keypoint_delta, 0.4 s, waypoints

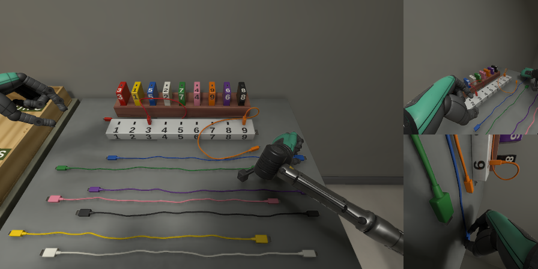R 295 507 340, 78 63 0, -1 1 100, 4, tips 15 33 124, 15 61 126, 7 44 70, -10 40 62, -21 40 56. L -309 281 296, 58 81 3, -31 26 -91, 12, tips 15 -28 124, 15 -66 125, 6 -44 75, -10 -40 66, -21 -39 60. Base. Head 0 44. Camera 520, 0 76 65, 100 0 0

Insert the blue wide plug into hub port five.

R501476500499501503499501494t501505499i501493498m500500496r500501496l500500497 L500500500499501496502499505t500500500i500500500m500500499r500500499l500500500 B500500500
